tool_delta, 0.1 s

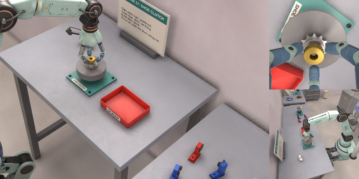R -118 1027 1193, 0 100 1, 68 0 73, 40, tips 0 -28 147, 25 14 146, -24 14 146. Base. Camera 1155, 5 71 70, 100 -6 0

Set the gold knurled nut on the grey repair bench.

R500500500500500499498t500503500i498499500m502498500 B500500500
